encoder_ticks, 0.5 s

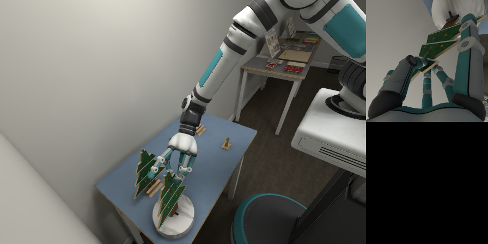R joints -36 45 105 81 48 138, 413 487 213, -24 73 -64, -97 -22 11, 1, tips 0 -8 145, 96 -31 142, 6 7 147, -4 7 146, -89 -29 145. Torso joints 798. Camera 150 705 702, 55 -58 -61, -75 -66 -5
1636,2558,3248,2974,2589,3616,1,0,-8,145,96,-31,142,6,7,147,-4,7,146,-89,-29,145,798

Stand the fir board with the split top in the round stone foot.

1633,2551,3274,3029,2573,3565,28,3,17,127,96,-31,142,-14,-16,123,16,-24,109,-89,-29,145,798
